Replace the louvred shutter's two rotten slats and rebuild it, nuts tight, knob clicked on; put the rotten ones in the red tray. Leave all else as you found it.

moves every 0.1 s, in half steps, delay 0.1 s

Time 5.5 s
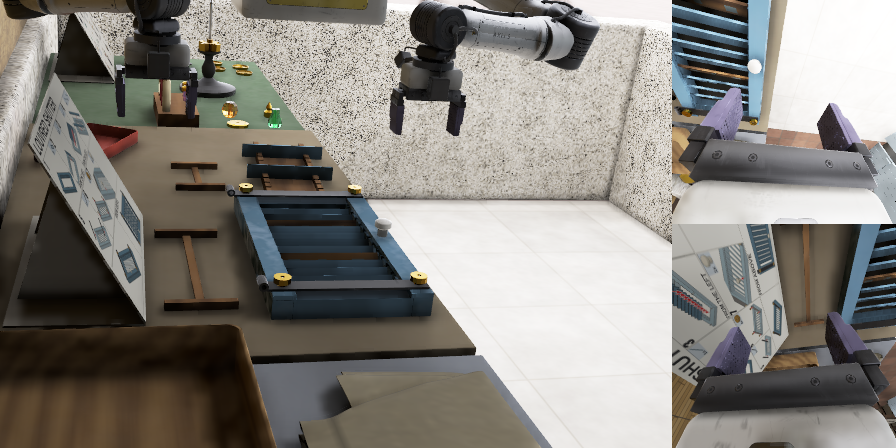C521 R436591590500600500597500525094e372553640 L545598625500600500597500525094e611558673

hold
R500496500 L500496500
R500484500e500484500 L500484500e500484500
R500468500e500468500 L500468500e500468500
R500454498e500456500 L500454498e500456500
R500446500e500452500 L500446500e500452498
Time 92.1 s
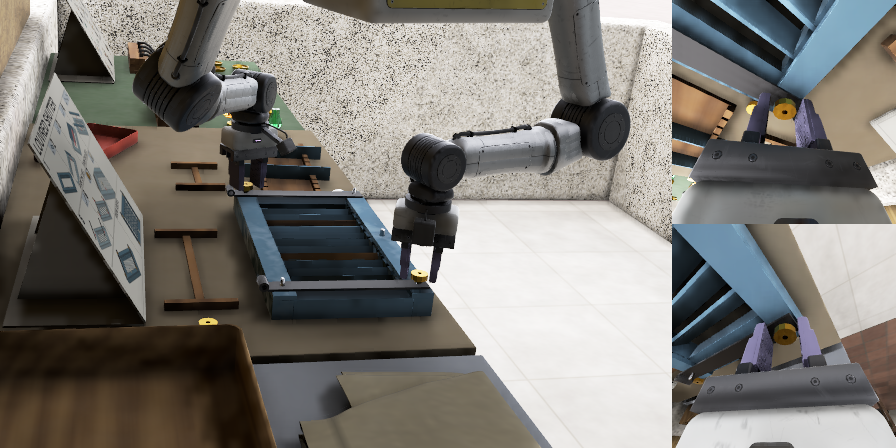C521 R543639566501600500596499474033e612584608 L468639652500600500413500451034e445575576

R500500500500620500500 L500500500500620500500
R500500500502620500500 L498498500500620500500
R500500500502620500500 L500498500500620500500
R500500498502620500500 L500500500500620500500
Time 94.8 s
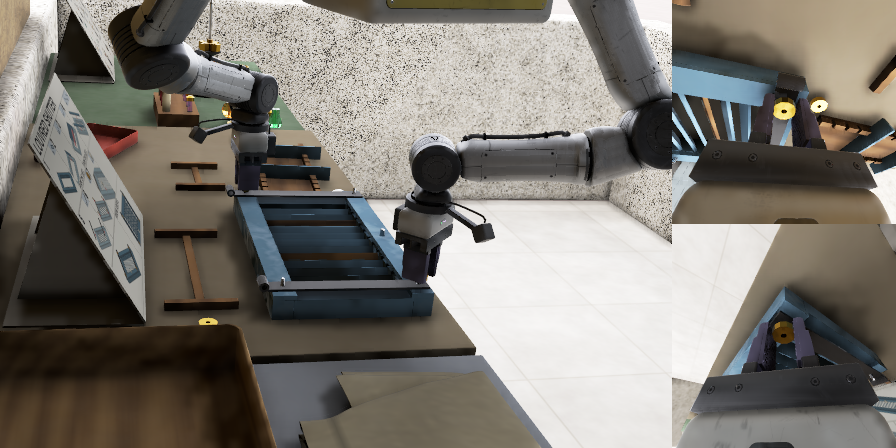C521 R543639565500600500459500409025e623577569 L468639652500600500464500593025e434564584

R500502500500378500500 L500498500500380500500
R502502500500378500500 L500498500500380500500
R502502502500378500500e472520599 L500498500500380498500e521522484
R500502502500378500500 L500498500500378498500
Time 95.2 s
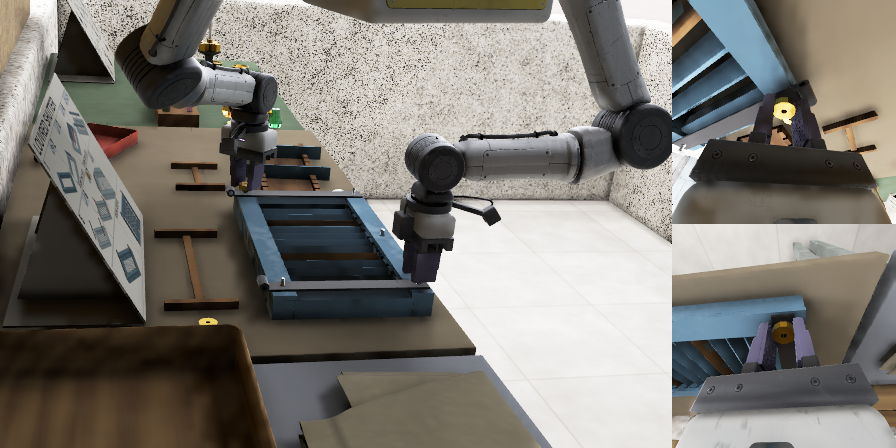C521 R543639565500600500542500409025e620582589 L468639653500600500406500534025e439570579

R500502502500378500500 L502498500500378500500
R500502502500378500500 L502498500500380500500
R500502502500378500500 L502498500500380498500
R499502504500378500500 L502498500500380498500e535522486
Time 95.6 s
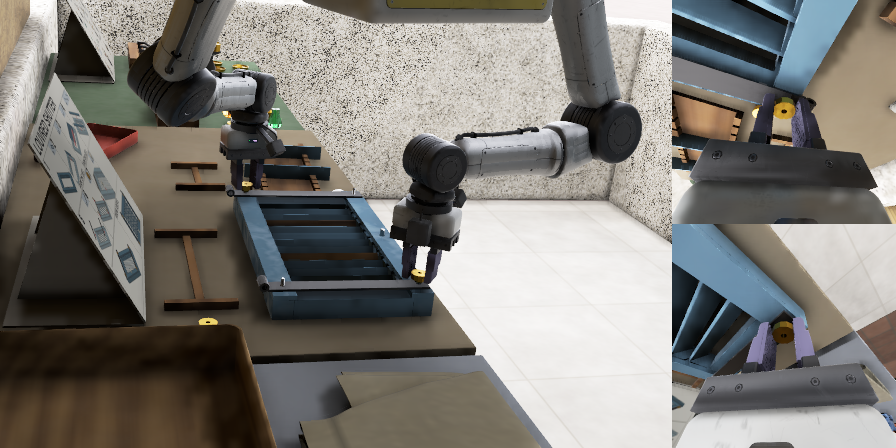C521 R543639565500600500596500473025e613584607 L467639652499600500413500451025e445575576

R499502504500378500500 L504498501500380498500
R497502504500378502500 L504498501500380498500
R498502502500378502500 L504498501500380498500
R498502502500378502500 L504498501500380500500e545516490
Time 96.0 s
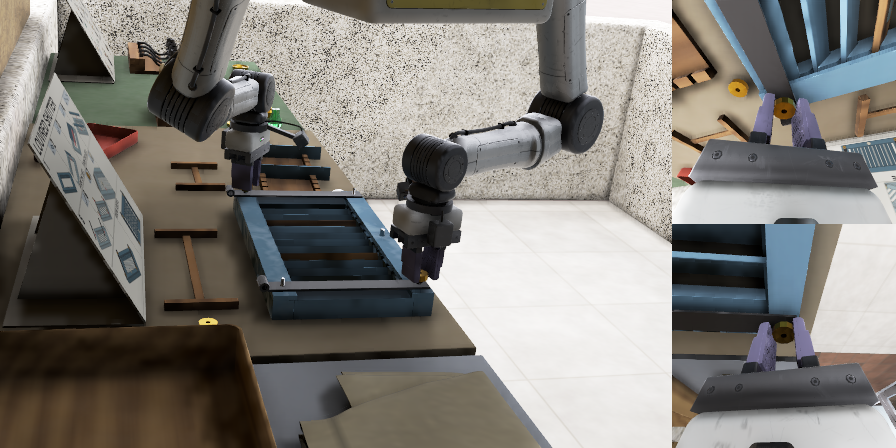C521 R543639565501600500584500555025e602585622 L467639652500600500480500402025e453580573

R498502502500378500500 L502500500500380500500
R498502502500378500500 L502500502502380500500
R498502502500380500500 L502500502502380500500
R498500502500378502500 L502500502502380500500e551508497
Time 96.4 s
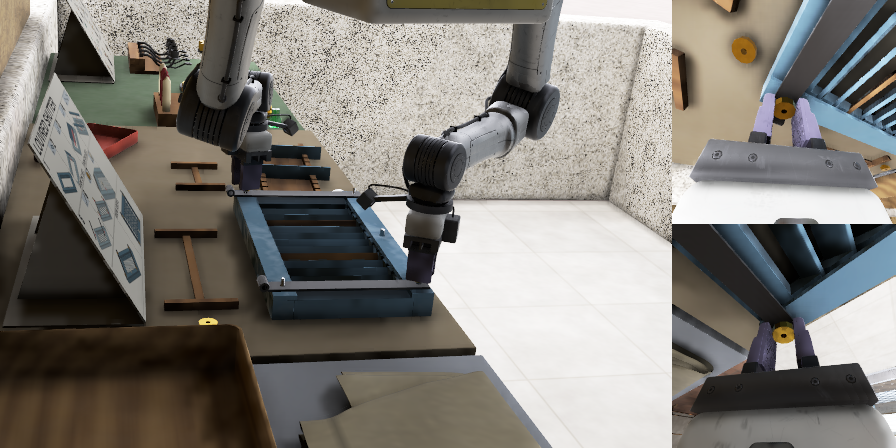C521 R543639565501600500503500600025e581582637 L467639652500600500569500427025e466583571

R498500502498386502490 L502498502500386500490
R498494500498426500500 L502492502500426500500
R498488500500470500500 L502486502
R498484500 L502482502
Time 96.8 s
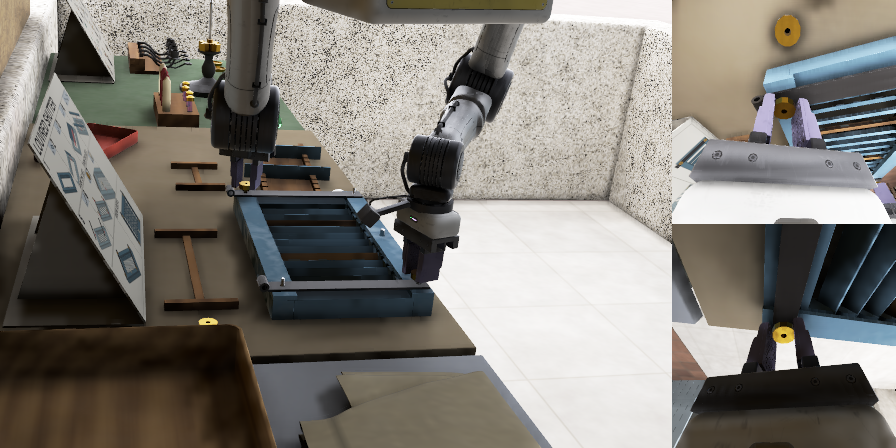C521 R543639565500600500444500583025e568579642 L468638652500600499598500482025e473584572

R498484500 L502484502
hold
hold
hold
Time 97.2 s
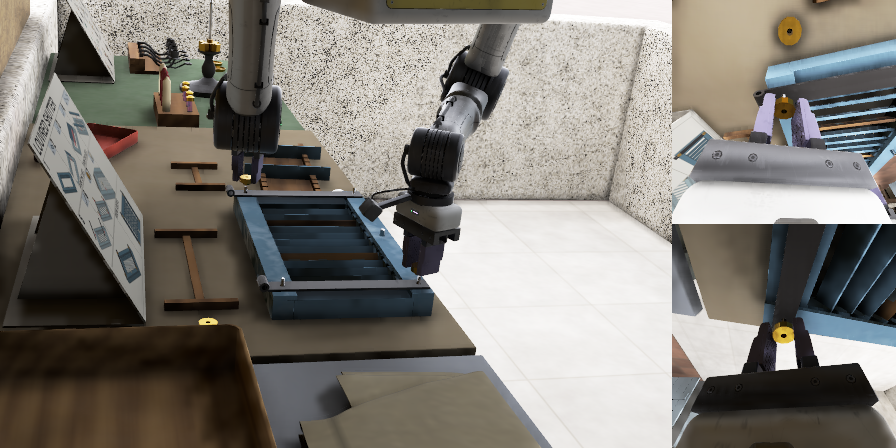C521 R543636565500600500442500581024e567579643 L468636653500600500599500484024e473584571

L500498500
hold
hold
hold
R497482516 L503484482
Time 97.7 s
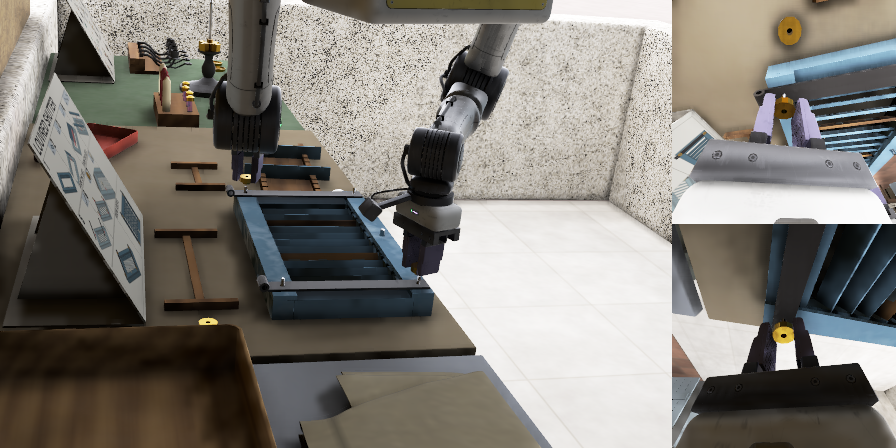C521 R543636565500600500442500581024e567579642 L468635653500600500599500483024e473584571

R492466535500506500500 L505470460500508500500e512518459
R484470566500540500500 L507476428500546500500e501528427
R479488594500576498500 L510490402500586500500e471532401
R474498619500596498500 L513500374500608500500e437530379
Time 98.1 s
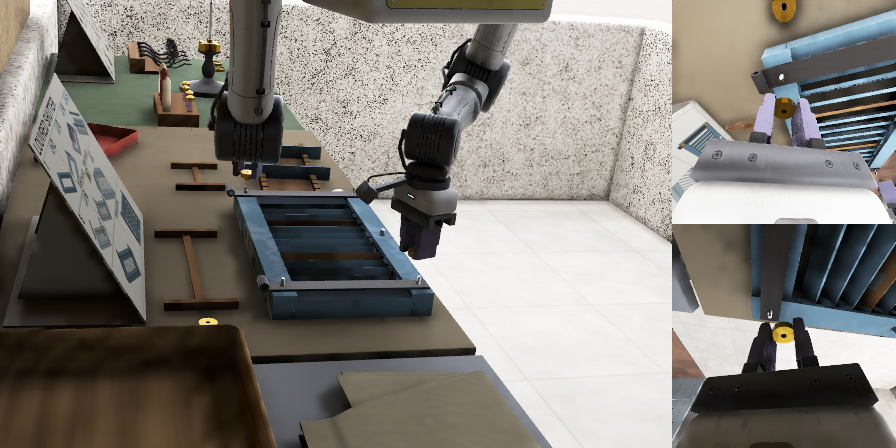C521 R541631572500600500451500587024e570575648 L469631645500600501596500472024e474587563

R470500633500596500500 L515502360498610500500e414518368
R468500639502596502500 L515502354498610500500e406504367
R468502641502596502500 L517502353498610500500e405488373
R468502641502596500500 L517502351498610500500e406474379
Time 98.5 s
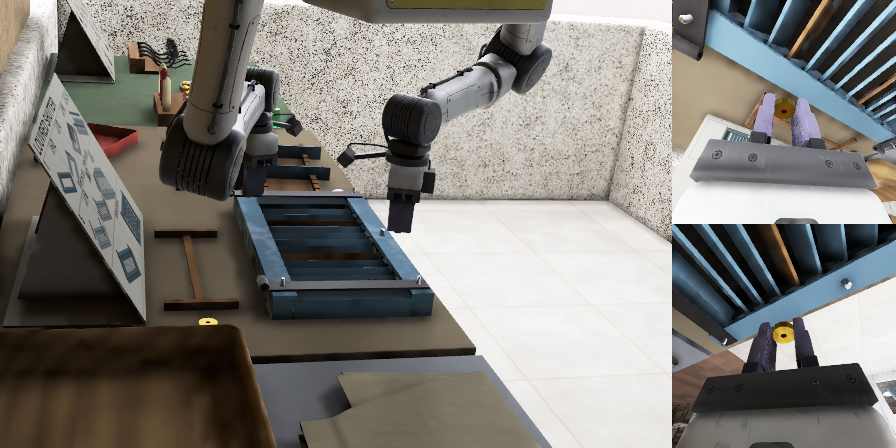C521 R536631598501600500516500599024e589567658 L471631618499600501550501414024e459591538

R468500641500596500500 L515502352498610500500e406462389
R466500640500596500500 L515502352498610500500e407452398
R468500641502596500500 L515502352498610500500e420444402
R468500639502596500500 L515502352498610500500
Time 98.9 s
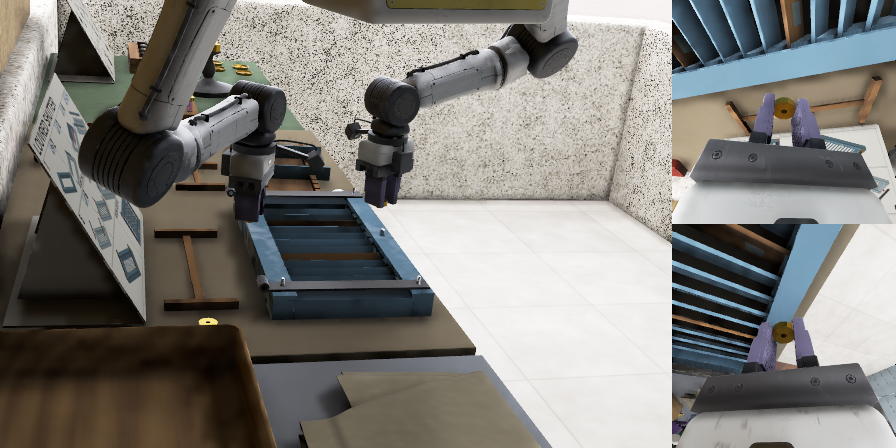C521 R529631627500600499576500565024e599560662 L475631589499600501475501403024e440584514

R468500639502596500500 L517502353498610500500
R468500639500594500500 L515502354498608500500
R468500641500594500500 L516502359498606500500
R468500641502596500500 L512506380500596500500
